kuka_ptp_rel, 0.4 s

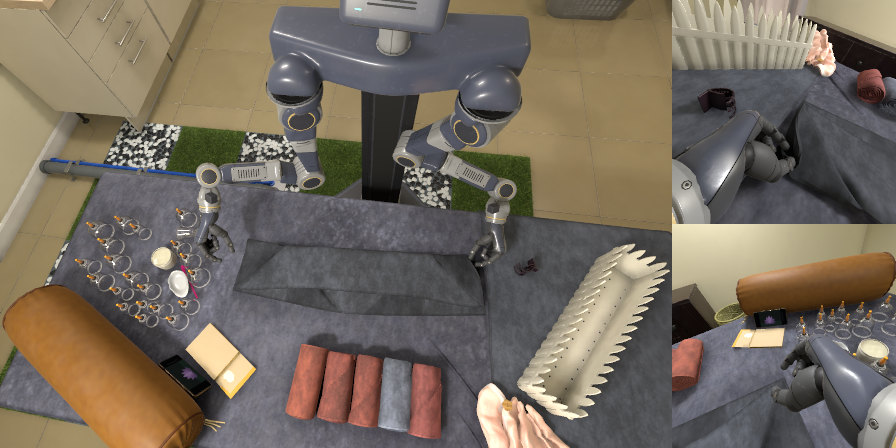R joints 71 7 -5 103 49 -86 1, 383 -431 155, 43 56 -71, 75 -66 -6, 17, tips 15 24 124, 15 69 125, 6 44 74, -10 40 66, -22 39 60. L joints 54 -27 23 98 67 -70 -29, 251 329 14, 50 -55 -66, -67 -74 11, 4, tips 15 -33 124, 16 -61 125, 7 -43 75, -10 -40 66, -22 -39 60. Torso joints 479. Camera 653 18 1135, -38 -13 -92, -16 99 -7

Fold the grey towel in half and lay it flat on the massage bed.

R: GRIP(17.5)
L: PTP_REL {A1 0.36, A2 -1.12, A3 -1.07, A4 0.93, A5 -0.45, A6 1.13, A7 1.59}
L: GRIP(4.2)
